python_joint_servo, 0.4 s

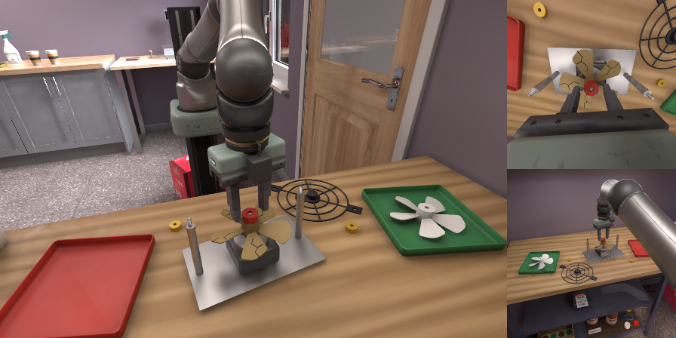R joints -17 60 -35 56 31 72 152, 724 20 968, 0 0 -100, -26 97 0, 44. Torso joints 561. Base. Camera 1082 -63 1258, -84 22 -50, 27 96 -3
arm.servo_j([-0.296, 1.054, -0.609, 0.971, 0.546, 1.258, 2.658])
arm.gripper.move(0.044)
torso.move(0.561)
base.move(0.000, 0.000, 0.000)

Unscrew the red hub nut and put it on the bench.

arm.servo_j([-0.297, 1.064, -0.605, 0.978, 0.549, 1.240, 2.656])
